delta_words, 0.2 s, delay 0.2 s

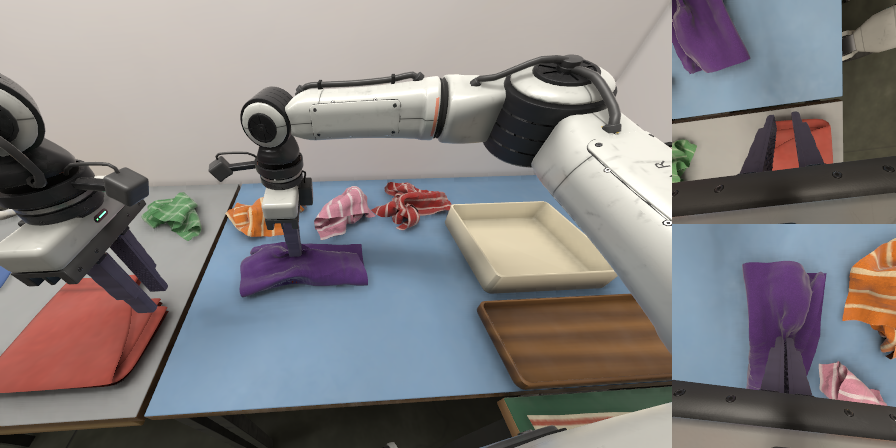R -83 366 333, 0 100 3, -6 -3 100, 2. L -277 319 198, 0 100 0, 6 0 -100, 24. Base. Head -15 42. Camera 428, 0 67 74, 100 0 0

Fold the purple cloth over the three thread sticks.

R right 6 up 34 near 24 tipaway 4 open 2 L right 0 B500500500 E500500
